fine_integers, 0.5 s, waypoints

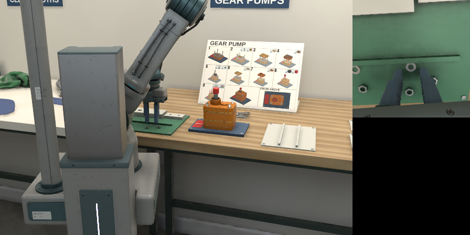R 351 -91 25, 0 0 -100, -26 -96 0, 25. Camera -1068 -212 492, 95 2 -31, 2 -100 -1
35103,-9138,2479,-31105,4192,61,2474

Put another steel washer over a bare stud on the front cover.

35158,-9122,903,-31111,4189,65,2474
